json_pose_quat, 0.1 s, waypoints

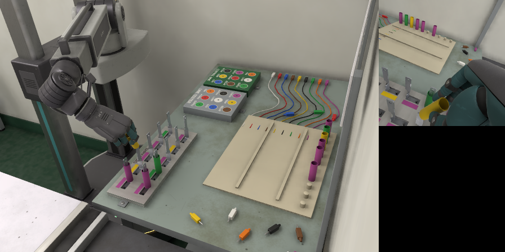R 442 -413 942, 0 39 -92, 100 0 0, 11, tips 16 33 122, 24 61 123, 6 58 122, -7 29 64, -17 31 57. Base. Camera 982 -1014 1517, -41 71 -57, 89 45 -7
{"arm": {"position": [0.442, -0.413, 0.942], "rotation": [0.141, -0.693, -0.693, -0.142], "gripper": 0.011, "thumb": [0.016, 0.033, 0.122], "index": [0.024, 0.061, 0.123], "middle": [0.006, 0.058, 0.122], "ring": [-0.007, 0.029, 0.064], "little": [-0.017, 0.031, 0.057]}, "base": [0.000, 0.000, 0.000]}

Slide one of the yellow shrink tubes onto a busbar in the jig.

{"arm": {"position": [0.442, -0.406, 0.942], "rotation": [0.144, -0.694, -0.692, -0.135], "gripper": 0.000, "thumb": [0.017, 0.042, 0.119], "index": [0.023, 0.055, 0.122], "middle": [0.006, 0.055, 0.121], "ring": [-0.008, 0.028, 0.064], "little": [-0.016, 0.031, 0.058]}}
